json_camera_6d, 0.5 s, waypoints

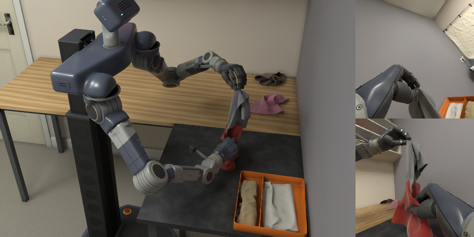R 218 95 1746, 23 -21 95, 72 -62 -31, 0, tips 14 39 126, 22 50 126, 5 49 126, -12 47 122, -28 49 110. L 236 -123 1628, 32 89 -33, -26 42 87, 0, tips 13 -41 123, 22 -53 125, 4 -53 124, -12 -50 122, -28 -52 110. Base. Camera 1129, -1 -84 -54
{"right": {"position": [0.218, 0.095, 1.746], "rotation": [-0.654, -0.757, -0.008, 0.721, -0.619, -0.311], "gripper": 0.000, "thumb": [0.014, 0.039, 0.126], "index": [0.022, 0.050, 0.126], "middle": [0.005, 0.049, 0.126], "ring": [-0.012, 0.047, 0.122], "little": [-0.028, 0.049, 0.110]}, "left": {"position": [0.236, -0.123, 1.628], "rotation": [-0.910, 0.187, -0.369, -0.265, 0.422, 0.867], "gripper": 0.000, "thumb": [0.013, -0.041, 0.123], "index": [0.022, -0.053, 0.125], "middle": [0.004, -0.053, 0.124], "ring": [-0.012, -0.050, 0.122], "little": [-0.028, -0.052, 0.110]}, "base": [0.000, 0.000, 0.000]}

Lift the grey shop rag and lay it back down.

{"right": {"position": [0.218, 0.105, 1.752], "rotation": [-0.653, -0.757, -0.003, 0.721, -0.621, -0.307], "gripper": 0.000, "thumb": [0.018, 0.067, 0.114], "index": [0.019, 0.035, 0.120], "middle": [0.005, 0.042, 0.122], "ring": [-0.012, 0.047, 0.122], "little": [-0.028, 0.049, 0.110]}, "left": {"position": [0.236, -0.125, 1.627], "rotation": [-0.910, 0.186, -0.370, -0.266, 0.424, 0.866], "gripper": 0.000, "thumb": [0.018, -0.060, 0.115], "index": [0.021, -0.043, 0.121], "middle": [0.004, -0.049, 0.122], "ring": [-0.012, -0.050, 0.122], "little": [-0.028, -0.051, 0.110]}, "base": [0.000, 0.000, 0.000]}
